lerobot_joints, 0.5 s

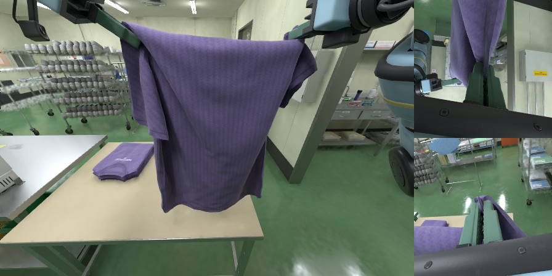R joints 101 31 -29 113 -136 98 37, 497 -199 1497, 96 20 -20, 21 -98 1, 5. L joints 155 41 -113 76 -24 67 134, 476 151 1487, 29 -77 -57, 96 23 17, 3. Torso joints 507. Base. Head 0 30. Camera 117 0 1457, 87 0 -50, 0 -100 0
{"right_j1.pos": 101.3, "right_j2.pos": 31.4, "right_j3.pos": -29.5, "right_j4.pos": 112.8, "right_j5.pos": -135.6, "right_j6.pos": 98.2, "right_j7.pos": 36.6, "right_grip.pos": 4, "left_j1.pos": 155.1, "left_j2.pos": 40.8, "left_j3.pos": -112.9, "left_j4.pos": 76.3, "left_j5.pos": -23.6, "left_j6.pos": 67.2, "left_j7.pos": 133.8, "left_grip.pos": 2, "t1.pos": 507.2, "forward.pos": 0.0, "left.pos": 0.0, "turn_left.pos": 0.0, "pan.pos": -0.1, "tilt.pos": 30.1}

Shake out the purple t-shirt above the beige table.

{"right_j1.pos": 106.4, "right_j2.pos": 35.0, "right_j3.pos": -33.9, "right_j4.pos": 118.8, "right_j5.pos": -130.3, "right_j6.pos": 100.5, "right_j7.pos": 44.9, "right_grip.pos": 0, "left_j1.pos": 156.5, "left_j2.pos": 46.7, "left_j3.pos": -108.2, "left_j4.pos": 85.1, "left_j5.pos": -28.3, "left_j6.pos": 66.8, "left_j7.pos": 140.4, "left_grip.pos": 0, "t1.pos": 506.6, "forward.pos": 0.1, "left.pos": 0.2, "turn_left.pos": 0.0, "pan.pos": -0.3, "tilt.pos": 30.1}
